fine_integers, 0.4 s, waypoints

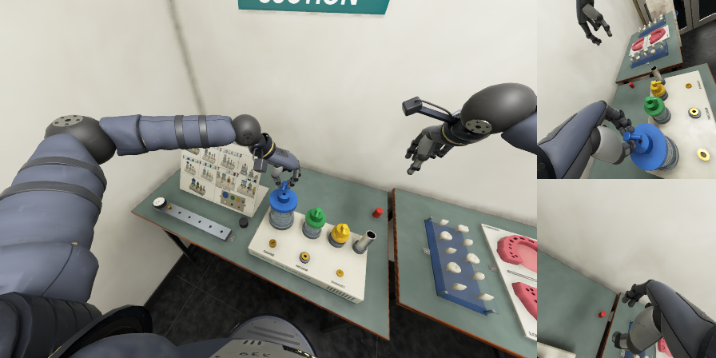R 561 -299 1151, 0 0 -100, 94 -34 0, 52, tips 15 13 124, 24 80 126, 7 80 125, -10 40 66, -21 39 60. L 511 36 1048, 0 0 -100, -37 93 0, 11, tips 15 -34 124, 24 -59 125, 6 -61 125, -10 -42 60, -21 -41 55. Base. Camera 129 15 1473, 67 13 -73, 19 -98 0
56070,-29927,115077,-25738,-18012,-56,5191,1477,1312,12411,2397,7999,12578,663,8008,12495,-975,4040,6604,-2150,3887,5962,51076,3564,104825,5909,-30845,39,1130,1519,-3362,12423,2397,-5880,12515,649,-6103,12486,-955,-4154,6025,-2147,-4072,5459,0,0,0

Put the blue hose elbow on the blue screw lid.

56069,-29915,115082,-25739,-18013,-56,5185,1446,1379,12487,2398,7993,12581,661,8027,12513,-979,4050,6576,-2111,3937,5927,51015,3629,104078,6164,-30812,41,0,1535,-3880,12296,2345,-5614,12433,640,-5869,12393,-960,-4155,6088,-2099,-3995,5524,-8,0,-3
